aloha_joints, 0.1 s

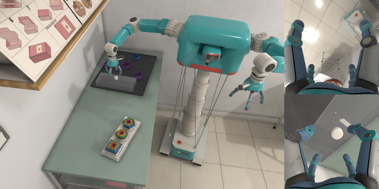R joints -36 76 21 95 81 -77 -13, 213 -661 966, 1 1 -100, 100 3 1, 84, tips 0 -49 123, 49 0 123, 0 48 123, -48 0 123. L joints 87 54 -60 94 -81 104 -31, 474 213 1222, 0 0 -100, 0 -100 0, 126, tips 0 73 123, 73 0 123, 0 -73 123, -73 0 123. Torso joints 580. Base. Camera 1317 -55 1929, -68 -23 -69, -33 94 1
[1.514, 0.946, -1.046, 1.632, -1.417, 1.809, -0.538, 1.00, 0.000, 0.073, 0.123, 0.073, 0.000, 0.123, 0.000, -0.073, 0.123, -0.073, 0.000, 0.123, -0.629, 1.325, 0.368, 1.662, 1.410, -1.338, -0.222, 0.66, 0.000, -0.049, 0.123, 0.049, 0.000, 0.123, 0.000, 0.048, 0.123, -0.048, 0.000, 0.123, 0.580, 0.000, 0.000, 0.000]

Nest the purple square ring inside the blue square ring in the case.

[1.514, 0.946, -1.046, 1.632, -1.418, 1.809, -0.538, 1.00, 0.000, 0.073, 0.123, 0.073, 0.000, 0.123, 0.000, -0.073, 0.123, -0.073, 0.000, 0.123, -0.760, 1.279, 0.484, 1.602, 1.427, -1.331, -0.349, 0.67, 0.000, -0.049, 0.123, 0.049, 0.000, 0.123, 0.000, 0.049, 0.123, -0.049, 0.000, 0.123, 0.580, 0.000, 0.000, 0.000]
